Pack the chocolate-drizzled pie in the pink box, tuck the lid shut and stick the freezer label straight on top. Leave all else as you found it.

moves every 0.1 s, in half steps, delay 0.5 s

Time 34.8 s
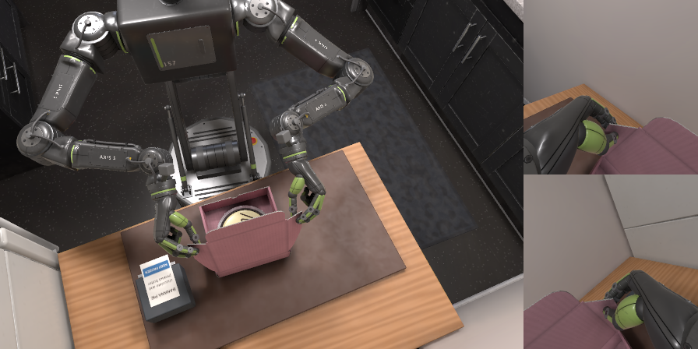C566 R456730308572546448442499419000t514538623i523549624m506553626r490542556l478542551e362714369 L516731327468546417407501537000t514461623i523449624m506446626r490457556l478458551e559731429

R513528545494512493500t501508498i498495498m500494497r500501500e538562519 L463530530493488501500e459550493
R509532543494506493500e524560524 L469534530493494501500e463560510
R507536543495500496500e511560529 L474538530496498500500e470558524
R505540537495498496500e503558534 L477540527496502500500e477552533
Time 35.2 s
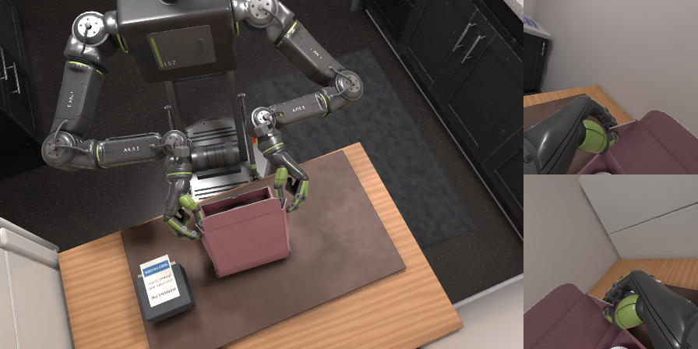C566 R457734319562539432426500433000t515537623i524551624m506551625r490542556l478542551e373728370 L508735335485540409401500516000t516461623i523448624m507448625r490457556l478458551e550739422

R505544533495496496500e497556536 L481544524494504499500e481548542
R504546530495494496500e492556538 L483548523494506499500e486546546
R503546528495494496500e489554541 L484548521495506502500e487542549
R500546524495492496500e485550544 L487546520495506502500e487538553
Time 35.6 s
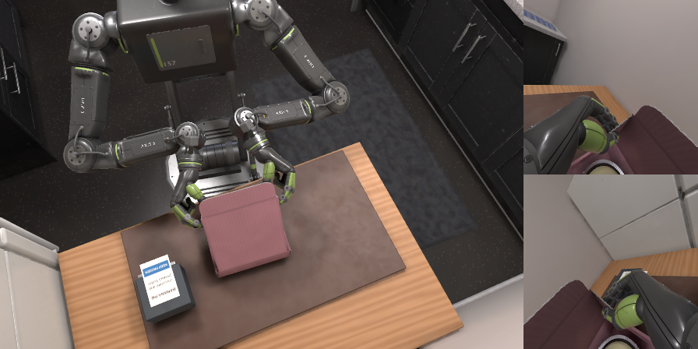C566 R458739326558534426421500439000t516537624i523553625m507552626r490543556l478542551e378738373 L504740341492534406400500509000t516462624i524447625m507448625r490457556l478458551e545747423

R496544520497492497500e479544543 L492544518496508500500e491532555
R494536515499492497500e479536539 L496538514496508498500t500493497i498507497m499506496e495524550
R496524509498494499500e483524529 L500526511498506499500e499514537
R498514505e490514517 L499514506e501506522
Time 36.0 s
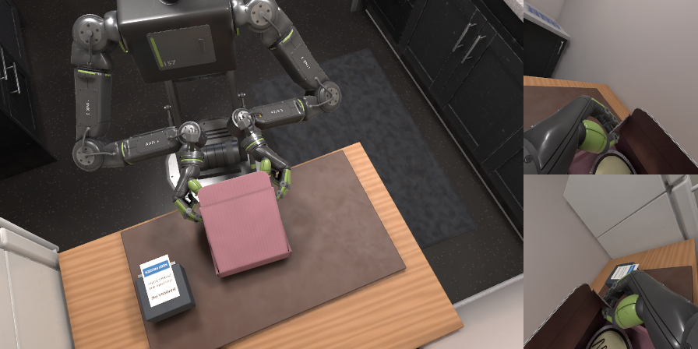C566 R457748332559528424421500439001t516537624i523553625m507552626r490543556l478542551e376750381 L502749347492528404400500509000t516462624i524446625m507448626r490457556l478458551e541758431

R500506504500496500500 Le501502512
L495502502
hold
hold
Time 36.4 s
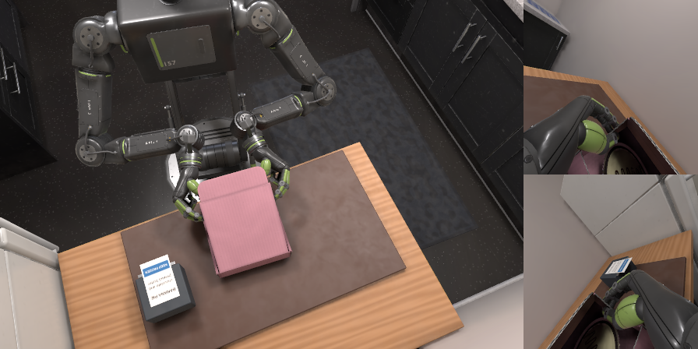C566 R455756336562524425423501436000t515537624i523552625m507552626r490543556l478542551e372760390 L502757351489524403401500511000t515463624i524447625m507448625r490457556l478458551e539765443

Rt501504499i499497499m499496498e503506503
R505496504t501500500i500499500m500499500 Lt502492498i498506498m499505498
Rt500498500i500502500m500502500
R504498502t500496500i500504500m500504500e502504505
Rt500489500i501512500m501516500r500499502l500499501e502508510
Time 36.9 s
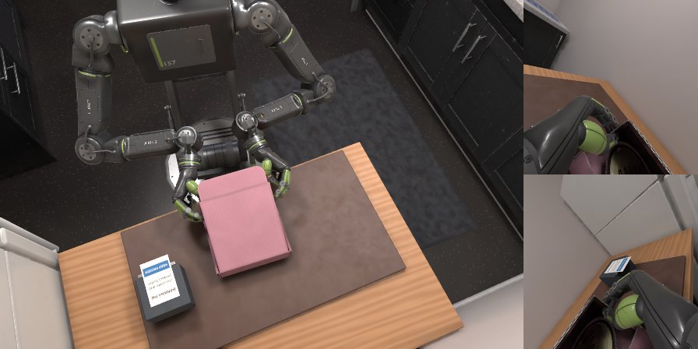C566 R454757336562523425423500436000t515537624i523552625m507552626r490543556l478542551e371761392 L502758351488524404401500512000t515463623i524448624m507448625r490457556l478458551e539765446

R502498501t500478501i502526500m500525499r500500504l500500503e503510512
Rt500469500i499532499m499533498r500499504l500499503e503510512
R499496502t500466499i499537500m499531500r500499503l501498506e503512512 L497500501
Rt500474498i499527499m499528500r500497504e503512512
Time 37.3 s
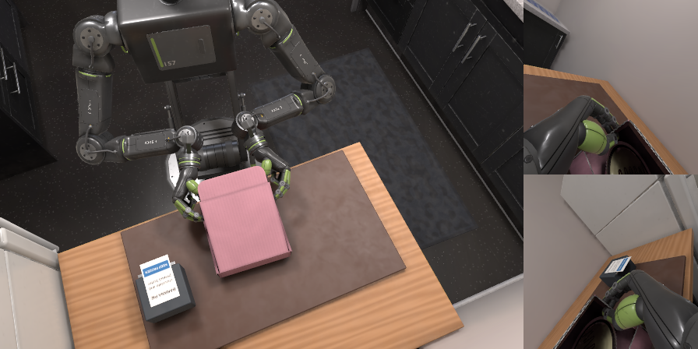C566 R454757336563523426423500436003t515535624i523554625m507553626r490543556l478542551e371762392 L502758351488524404401500512000t515463624i523448625m506448625r490457556l478458551e539766445

R496496505r500498504l500500503 L497498501500502500500
R493496512i500504499l500500502
R489498519r500500502
R483498528r500500502
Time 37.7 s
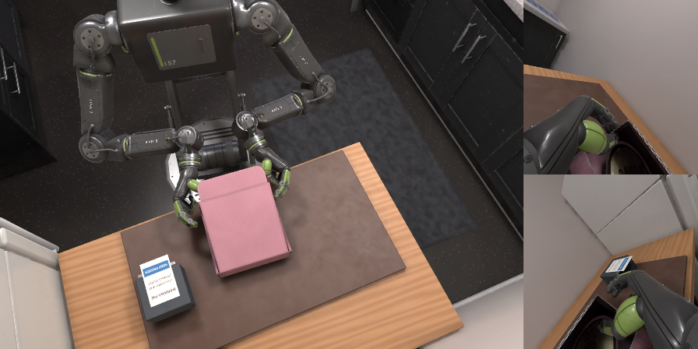C566 R455757336563524426424500435061t515508625i524584625m507584625r490542560l478541554e372764395 L502758351488524404401500512000t515463624i523448625m506448625r490457556l478458551e539766446

R476496531
R462494522l501500500
R450492509501498503500
R449484497500492509500
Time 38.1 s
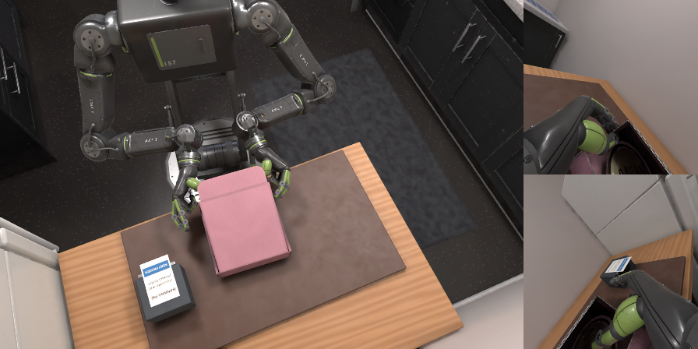C566 R454756338563524426424500435096t515488623i523605625m507606625r490540565l478539559e371766398 L502758351488524404401500513000t515463624i523448625m506448625r490457556l478458551e539766446

R456476491502488514500
R472468490504484521500
R485462489504478526500e460452467
R491458490503476528500e462444463
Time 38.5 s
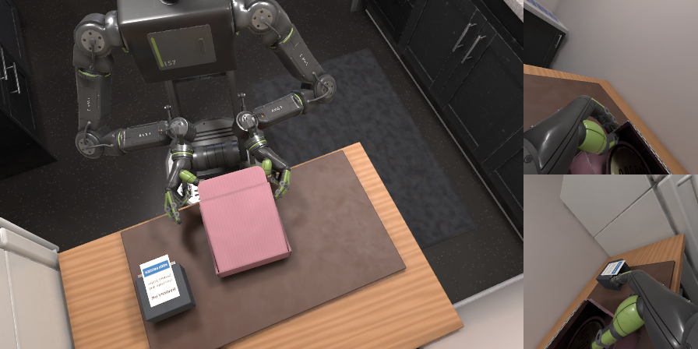C566 R448756343563524426424500435096t515488623i523606624m507606625r490540566l479539559e367767400 L502758351488524404401500513000t515463624i523448625m506448625r490457556l478458551e539766446

R491458490505476528500e467444466
R491460491505476528500e470444469
R492462492505476528500e472442470
R497460492504478530500
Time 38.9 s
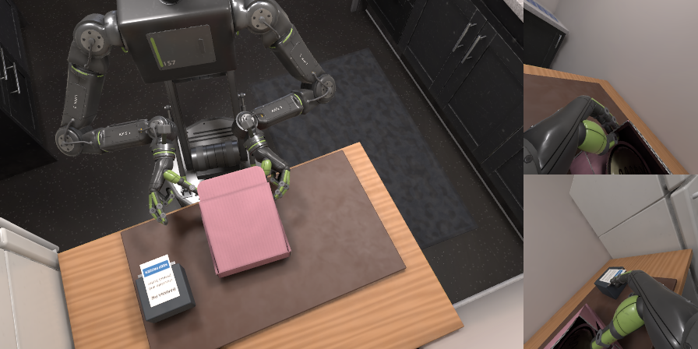C566 R440750340567536436434491426096t515488623i523606624m507606625r490540566l479539559e353758397 L501758351488524404401500513000t515463624i523448625m506448625r490457556l478458551e539766446

R503462493504478530500
R514466498505476528500
R526468501505476528500
R534470502505476528500
